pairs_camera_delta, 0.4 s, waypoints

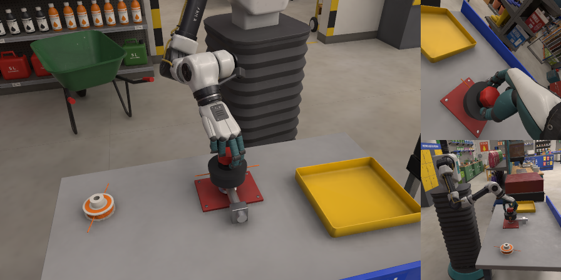R 44 38 861, 4 83 56, 47 48 -74, 53, tips 15 13 125, 24 81 126, 6 81 125, -10 41 65, -22 39 58. Base. Camera 638, -3 -83 -56

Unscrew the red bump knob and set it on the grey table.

position x=-1 y=+0 z=+0 rotation rx=+0.0 ry=-0.3 rz=+0.1 grip=-6 thumb thumb_x=+0 thumb_y=+5 thumb_z=+0 index index_x=+0 index_y=-5 index_z=+0 middle middle_x=+1 middle_y=-5 middle_z=+0 ring ring_x=+0 ring_y=-1 ring_z=+1 little little_x=+0 little_y=+0 little_z=+1 | base forward=+0 left=+0 turn_left=+0.0
